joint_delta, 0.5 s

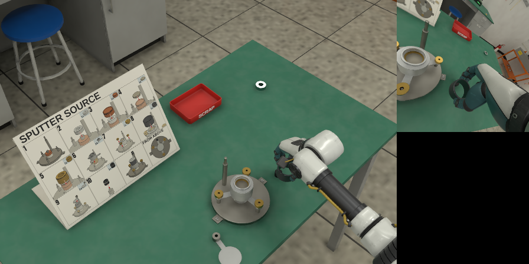R joints 13 48 83 37 -62 17, 484 -566 84, 0 0 -100, 94 -34 0, 49, tips 15 15 124, 24 79 125, 6 79 125, -10 43 56, -22 41 51. Torso joints 392. Base. Camera 38 185 1166, 49 -46 -74, -68 -73 -1

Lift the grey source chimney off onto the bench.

R519509338620604296485t501517498i499491499m500491498r500501500l501500500 B500500500
